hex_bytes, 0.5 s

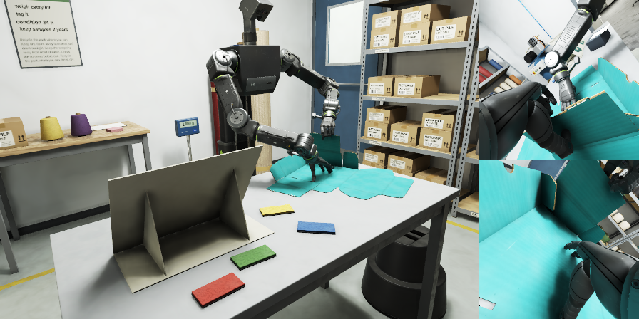R 311 480 1264, 5 100 2, 73 -5 68, 81, tips -16 -20 91, 20 108 93, -9 112 98, -17 113 90, -33 105 70. L 371 350 1378, -10 96 -27, 35 29 89, 32, tips 12 -8 93, 13 -67 91, 5 -36 62, -8 -34 56, -17 -34 51. Base. Camera 1281, -2 29 96, 100 5 0

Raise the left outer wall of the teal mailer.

800800800800800800000800800800800800800800800800800800800800800800800800800800800800D2F80A7D67DC8008008008008008008008008007FB80A801800800800
